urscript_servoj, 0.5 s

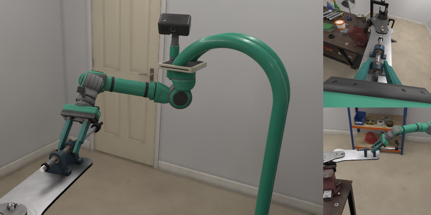R joints -26 97 -76 103 -104 59 33, 162 732 1203, -17 72 -67, 97 22 -1, 48. Camera -532 1476 1694, 40 -86 -31, -90 -44 5
servoj([-0.4602, 1.6946, -1.3336, 1.7996, -1.8080, 1.0380, 0.5732])
rq_move(159)

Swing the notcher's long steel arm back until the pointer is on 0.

servoj([-0.4394, 1.6698, -1.3192, 1.7467, -1.7318, 1.0137, 0.4167])
rq_move(180)
